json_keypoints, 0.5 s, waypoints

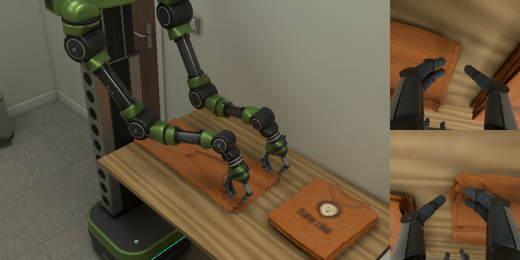R 688 -1 855, 3 0 -100, -99 -10 -3, 34, tips 0 -26 145, 12 25 147, -12 25 146. L 686 225 855, 2 1 -100, 97 22 2, 34, tips 0 26 146, 12 -25 146, -12 -25 147. Base. Camera 1552 -1032 2109, -60 56 -58, 68 73 0
{"right": {"points": [684.9, -1.0, 975.0, 715.0, 2.1, 855.8, 661.0, -3.5, 854.4], "thumb": [0.0, -26.2, 145.4], "index": [11.5, 25.1, 146.7], "middle": [-11.5, 25.1, 146.5]}, "left": {"points": [683.1, 224.4, 975.1, 712.2, 231.1, 855.7, 659.2, 219.1, 854.5], "thumb": [0.0, 26.1, 145.6], "index": [11.5, -25.4, 146.5], "middle": [-11.5, -25.4, 146.5]}, "base": [0.0, 0.0, 0.000]}

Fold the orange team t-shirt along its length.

{"right": {"points": [676.5, 9.1, 996.8, 710.1, 12.2, 878.4, 655.9, 6.6, 875.5], "thumb": [0.0, -26.0, 145.3], "index": [11.5, 25.7, 146.5], "middle": [-11.5, 25.6, 146.3]}, "left": {"points": [673.9, 212.8, 997.2, 707.3, 220.0, 878.9, 653.6, 207.8, 875.8], "thumb": [0.0, 26.8, 145.6], "index": [11.5, -25.7, 146.7], "middle": [-11.5, -25.6, 146.7]}, "base": [0.3, 0.1, 0.000]}
